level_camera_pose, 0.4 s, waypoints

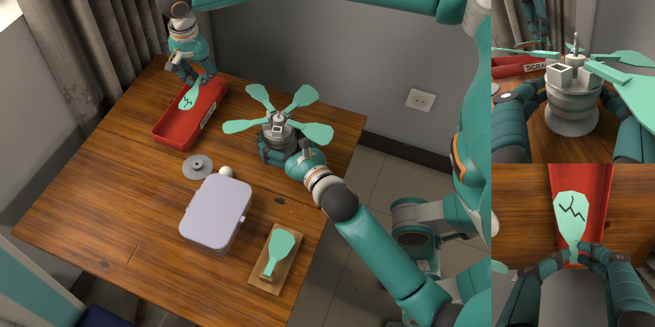R -144 718 741, 5 99 10, -92 1 39, 9, tips 0 -12 145, 12 14 146, -12 13 147. L 42 773 614, -47 13 87, 88 0 47, 69, tips 0 43 145, 12 -42 146, -12 -42 146. Base. Camera 1451, -4 82 57, 100 4 0
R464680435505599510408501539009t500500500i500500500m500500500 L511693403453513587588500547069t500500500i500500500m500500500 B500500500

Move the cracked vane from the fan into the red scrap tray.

R461684438505599512409500541000t500514494i500490496m500487495 L511693403453513587588500547054t500462489i500532493m500532492
